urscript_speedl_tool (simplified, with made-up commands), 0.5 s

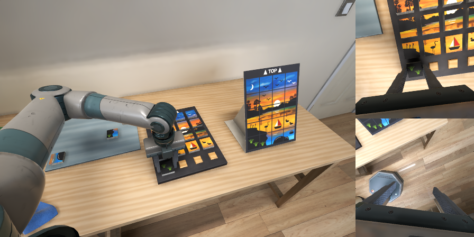R 538 338 100, 0 100 0, 96 0 -29, 128. L -44 577 329, 0 100 0, 96 0 28, 54. Base. Head 17 44. Camera 612, 0 70 72, 100 0 0

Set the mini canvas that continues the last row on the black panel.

right: speedl(in_tool([0.000, 0.000, 0.000, 0.00, 0.00, 0.00]), a=5)
right: rq_move(0)
left: speedl(in_tool([0.086, -0.070, -0.059, 0.00, 0.00, 0.00]), a=5)
left: rq_move(134)
set_base([0.000, 0.000, 0.000])
set_head([0.00, 0.00])
